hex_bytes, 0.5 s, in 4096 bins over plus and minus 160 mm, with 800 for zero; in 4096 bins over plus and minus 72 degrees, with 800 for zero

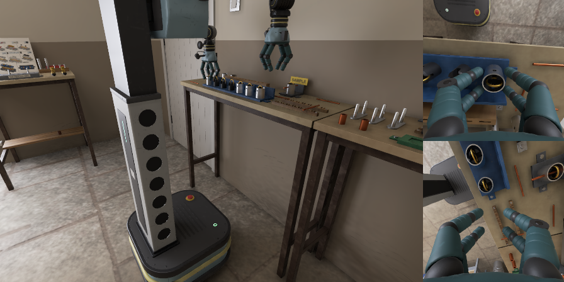R 240 102 877, -1 100 0, 96 1 27, 32, tips 19 -24 131, 19 24 131, -19 24 131, -19 -24 131. L -11 194 1241, 0 100 1, -61 0 79, 34, tips 19 25 131, 19 -25 131, -19 -25 131, -19 25 131. Base. Camera 1063, -1 43 90, 100 1 0

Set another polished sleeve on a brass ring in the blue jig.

8017FA800800800800B648008008008008008008008008008008008006757FC65A8007E883AB29800800800800800800800800800800800800800800800
